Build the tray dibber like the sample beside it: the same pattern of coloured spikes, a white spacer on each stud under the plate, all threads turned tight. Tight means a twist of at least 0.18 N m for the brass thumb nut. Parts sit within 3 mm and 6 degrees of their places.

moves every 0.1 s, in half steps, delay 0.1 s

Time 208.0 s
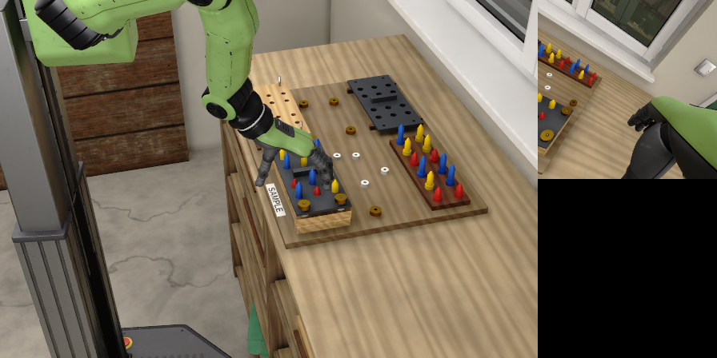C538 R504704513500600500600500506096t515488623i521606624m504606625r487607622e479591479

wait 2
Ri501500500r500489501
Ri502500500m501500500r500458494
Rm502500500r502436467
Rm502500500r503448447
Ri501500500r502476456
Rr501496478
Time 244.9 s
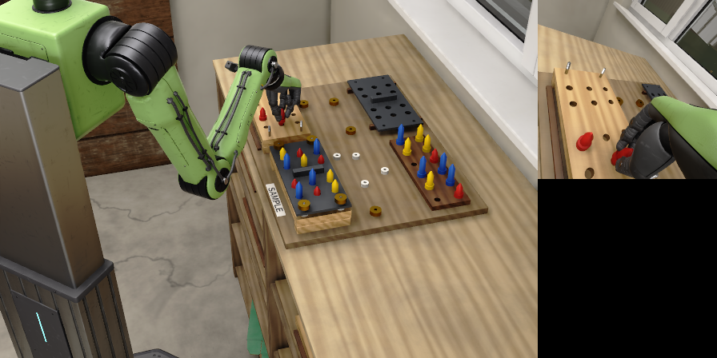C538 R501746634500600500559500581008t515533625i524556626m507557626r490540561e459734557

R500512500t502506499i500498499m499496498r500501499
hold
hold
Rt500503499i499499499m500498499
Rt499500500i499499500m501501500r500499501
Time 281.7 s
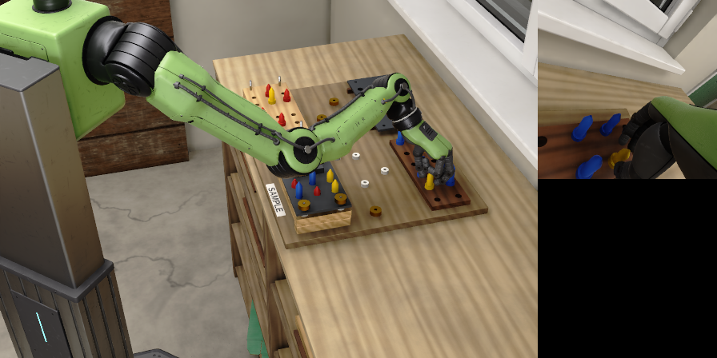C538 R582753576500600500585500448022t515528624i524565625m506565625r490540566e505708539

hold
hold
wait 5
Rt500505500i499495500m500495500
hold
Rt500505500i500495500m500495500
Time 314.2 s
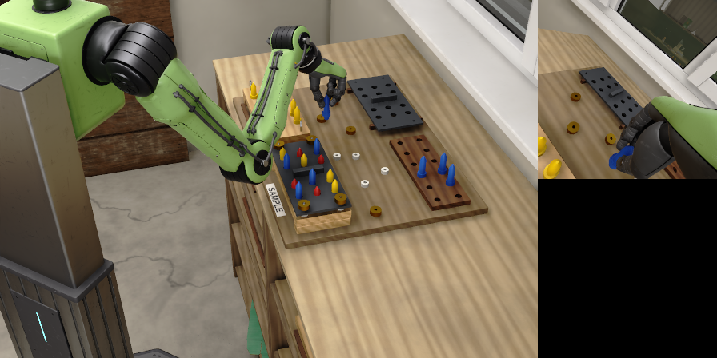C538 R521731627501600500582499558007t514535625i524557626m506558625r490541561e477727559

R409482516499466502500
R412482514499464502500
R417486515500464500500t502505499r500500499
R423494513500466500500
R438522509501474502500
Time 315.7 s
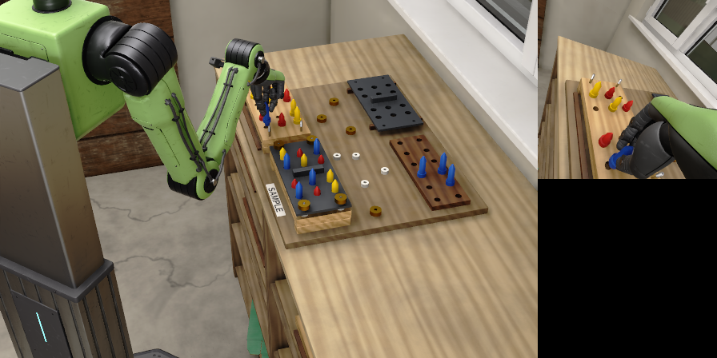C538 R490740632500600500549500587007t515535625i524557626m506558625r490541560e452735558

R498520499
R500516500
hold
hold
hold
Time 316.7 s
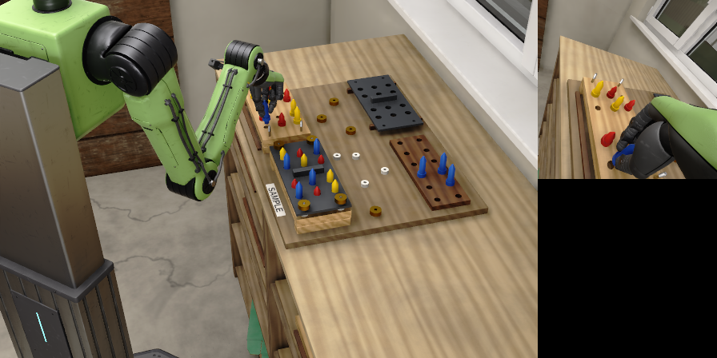C538 R490740632500600500549500587006t516536625i524556625m506558625r490541560e452735559

hold
hold
hold
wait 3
R500508500
R500516500
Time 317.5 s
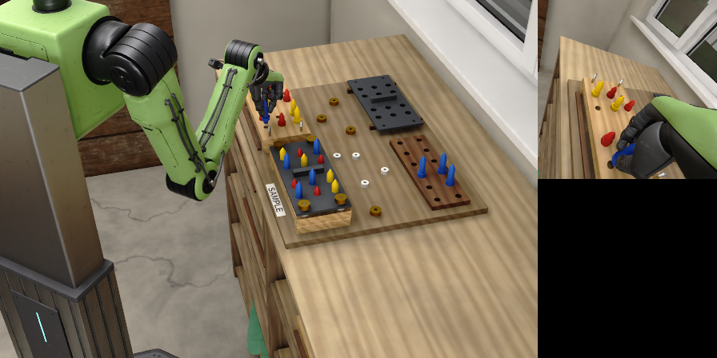C538 R490741632500600500549500587006t516536624i524556625m506558625r490541560e452735558

R500520500
R500520500
R500520500
R500516500
R500510500
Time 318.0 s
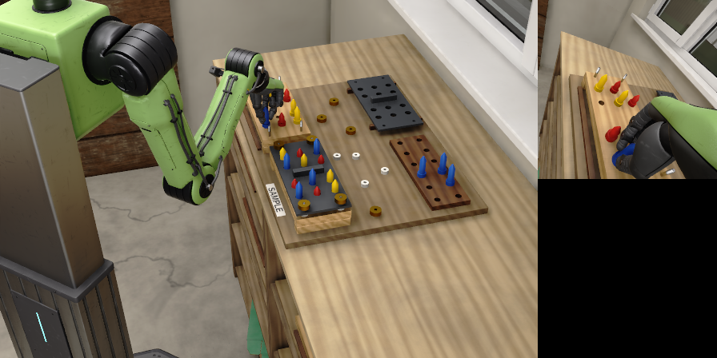C538 R490745632500600500549500587006t516536624i524556625m506558625r490541560e450736556

hold
Rt498505499i500499500m500497499
hold
Rt499503499m500498499
Rt500501500m500499500
Rt500499500i500501500m500501500
Rt500498500i500503500m500502500
Rt500497500i500504500m500504500
Rt500496500i500505500m500505500
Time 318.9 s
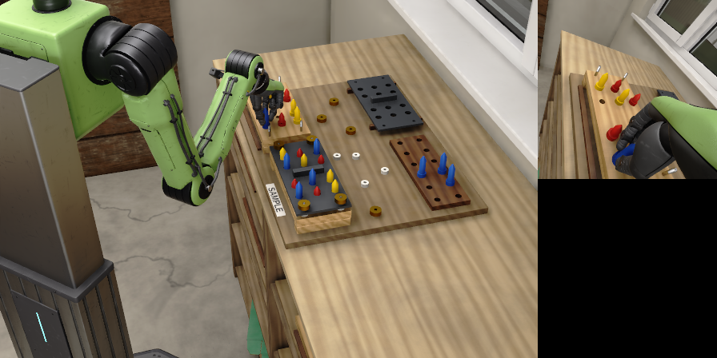C538 R490746632500600500549500587010t515534625i524557625m506560625r490541560e450736556

Rt500495500i500507500m500505500r500499503
Rr500499504
Rr500499504
Rr500500503
R500496500
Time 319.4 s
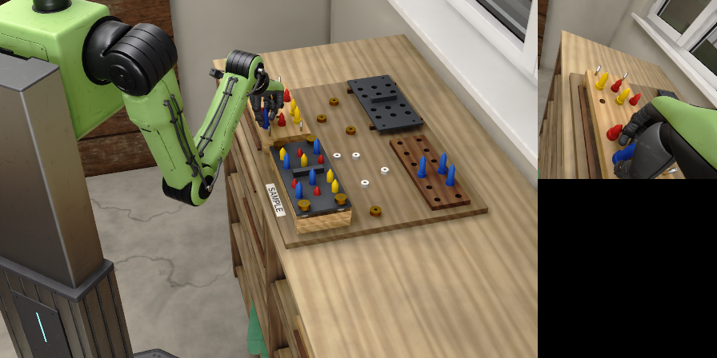C538 R490746632500600500549500587021t515529625i524565625m506565625r490540564e450736556

R500476500
R506456498500504500500
R527458487500514500500
R552472473500526500500
R567486465500534500500
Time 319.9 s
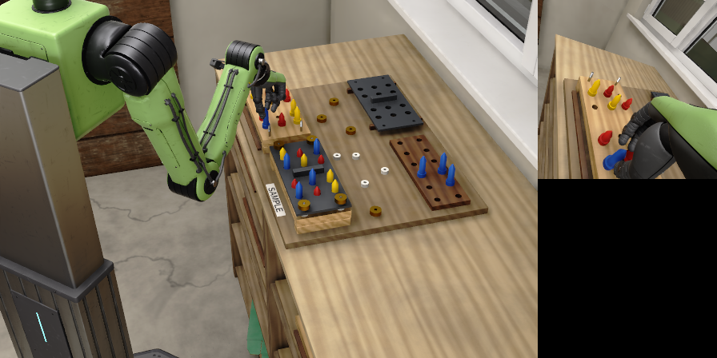C538 R495738629500600500557500582021t515529625i524565625m506565625r490540566e457734557

R570496464500536500500
R571500466500536500500
R569498466500536500500
R569498466500536500500
R570500464500536500500
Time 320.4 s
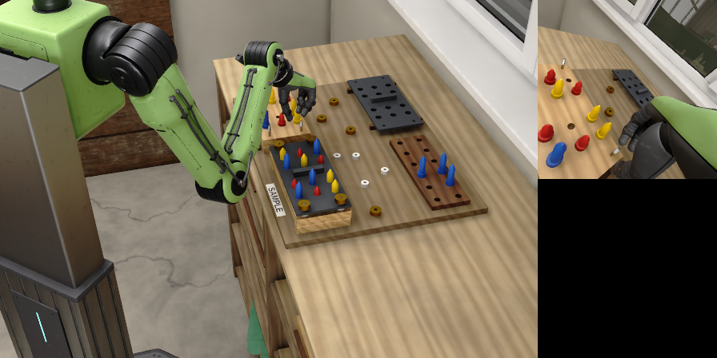C538 R514737620500600500581500558021t515529625i524565625m506565625r490540566e473731549

R570500464500536500500
R570500464500536500500
R570498464499536498500
R570498464499536498500
R570498464500536500500
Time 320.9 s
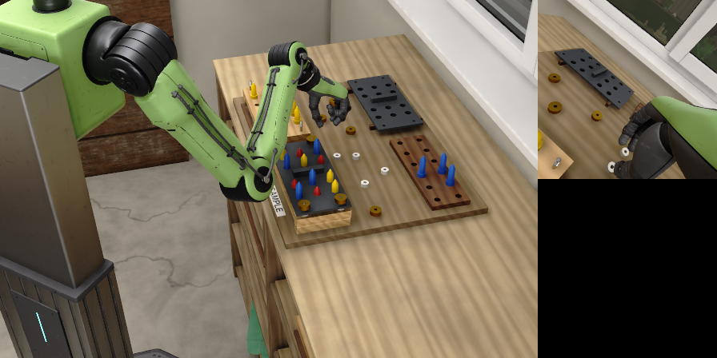C538 R533737611500600500596500528021t515529625i524565625m506565625r490540566e485725543

R570500464500536500500
R572498463499534498500
R572498463499534498500
R576498460500536500500
R579500459500536500500
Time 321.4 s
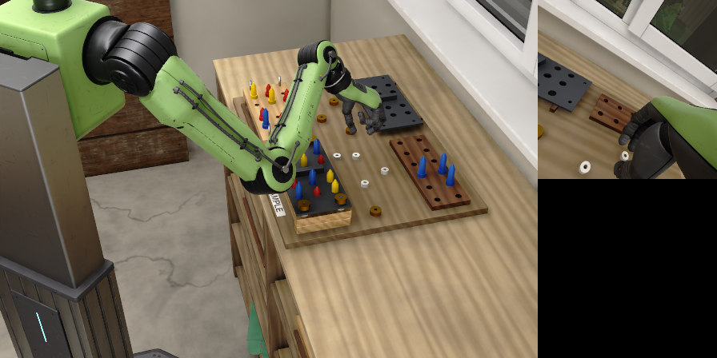C538 R550737602500600500600500498021t515529625i524565625m506565625r490540566e495718541

R585498457499536498500
R590498453499534498500
R590500451499530498500
R585504455500524500500
R559516467500514500500
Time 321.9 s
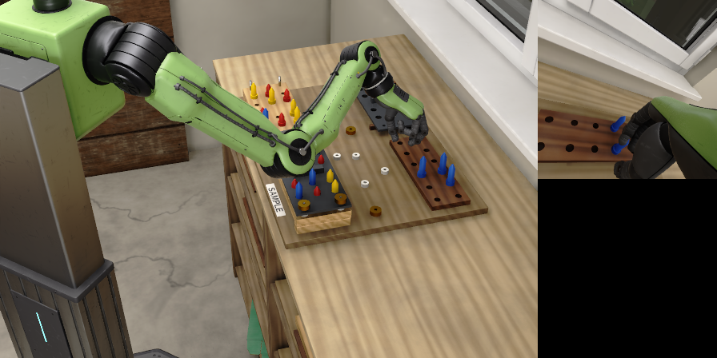C538 R573738591500600500595500468021t515529625i524565625m506565625r490540566e505708543

R531530480
R510522491i499500500
R501508496
hold
hold
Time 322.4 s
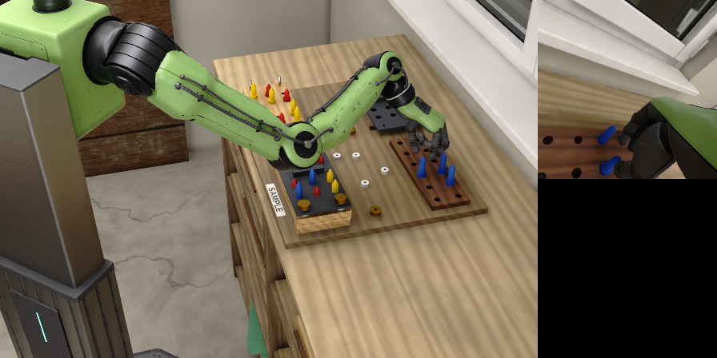C538 R580742587500600500593500464021t515529625i523565625m506565625r490540566e505707543

R500508500
R498518501500498500500
R498528501500496500500
R500532500500494500500
R500528500
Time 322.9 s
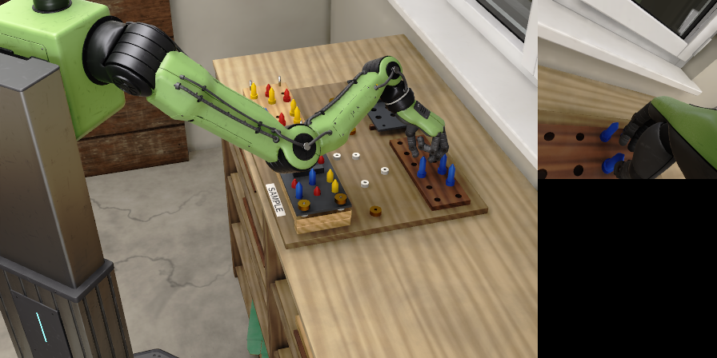C538 R580747587500600500594500466021t515529625i523565625m506565625r490540566e504709542

R498522501500496500500
R498512501
hold
hold
Rt500506500i500496500m500495500
hold
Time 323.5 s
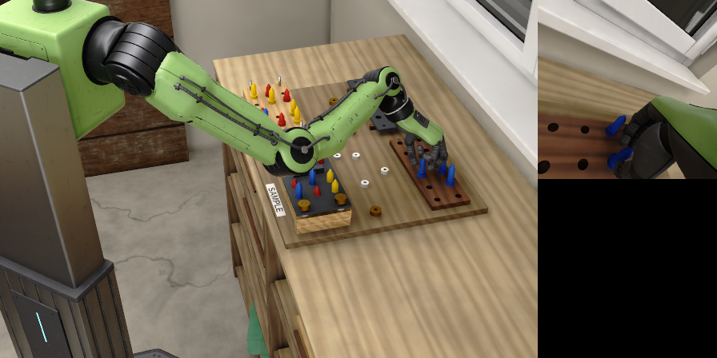C538 R580750587500600500595500468021t515529625i523565625m506565625r490540566e503710542

Rt500506500i500496500
R500500500t500505500i500496500m500495500
Rt500505500i500496500m500495500
Rt500503500i500495500m500495500
Rt500503499i500499500m500499500
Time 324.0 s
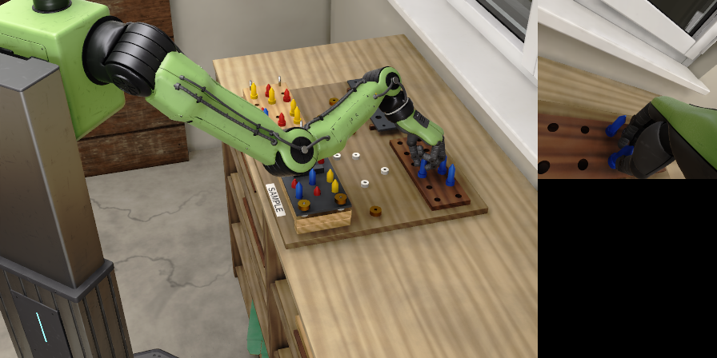C538 R580750587500600500595500468008t515535625i524559626m506557626r490540566e503710542

Rt500506498i500499499m500499499r500500499
R500490500500502500500r500500497
R498472501500504500500t500508498i500497499m500497499
R486456510t500507498r500500497
R464452526500494500500
